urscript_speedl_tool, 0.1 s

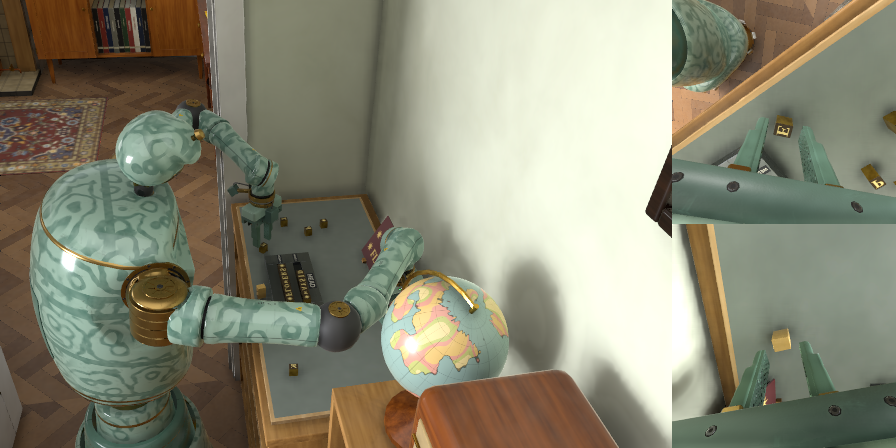R 186 1027 1090, 0 100 0, -91 0 -42, 35. L -144 1048 1398, -1 100 -1, 58 1 82, 35. Base. Camera 1941, 3 58 82, 100 -5 0

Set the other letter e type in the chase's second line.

speedl(in_tool([0.000, 0.000, 0.000, 0.00, 0.00, 0.00]), a=5) # right
rq_move(174) # right
speedl(in_tool([0.003, 0.008, 0.025, 0.00, 0.00, 0.00]), a=5) # left
rq_move(174) # left
set_base([0.000, 0.000, 0.00])
